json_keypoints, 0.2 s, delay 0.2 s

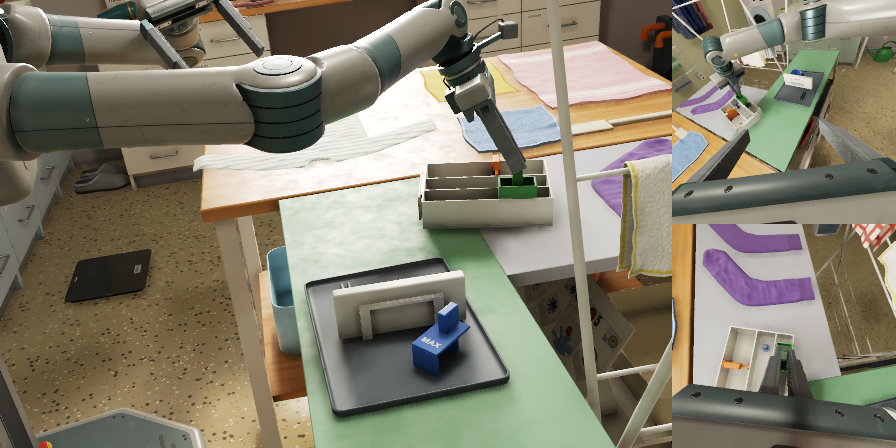R 864 -293 110, 39 -21 -90, -48 -88 -1, 11. L 472 -21 289, 35 -70 -62, -92 -37 -10, 128. Camera 281 -1240 627, 24 84 -48, 94 -33 -11
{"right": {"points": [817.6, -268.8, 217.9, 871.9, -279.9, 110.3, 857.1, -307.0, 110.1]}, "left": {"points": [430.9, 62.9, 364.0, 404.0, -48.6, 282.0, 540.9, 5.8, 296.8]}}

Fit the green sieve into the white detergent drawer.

{"right": {"points": [817.4, -268.9, 207.1, 869.0, -284.9, 99.5, 859.4, -302.4, 99.4]}, "left": {"points": [430.7, 63.0, 364.0, 404.0, -48.5, 281.9, 540.8, 6.0, 296.9]}}
